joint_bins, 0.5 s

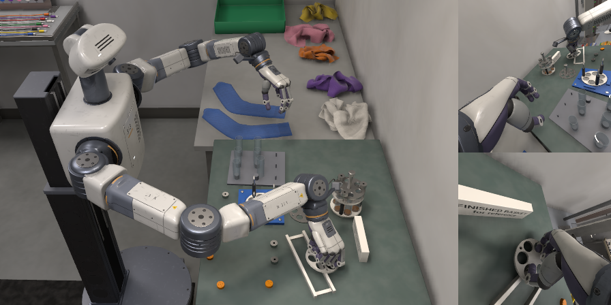R joints 86 32 -92 68 55 -92 80, 675 -297 9, -22 -8 -97, 68 -73 -10, 17, tips 17 24 107, 17 68 108, 7 43 68, -10 41 60, -21 40 55. L joints 72 58 -52 106 91 -65 14, 560 187 181, 0 -31 -95, -82 55 -17, 38, tips 14 -20 124, 24 -73 125, 6 -73 125, -10 -40 66, -22 -39 59. Torso joints 623. Camera 495 -1082 1069, -6 76 -65, 100 4 -4

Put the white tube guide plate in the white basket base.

140 148 138 175 132 130 106 37 128 128 128 128 128 128 128 128 128 128 128 128 128 128 128 128 128 128 128 128 128 128 101 128 128 128 128 128 128 128 128 128 128 128 128 128 128 128 128
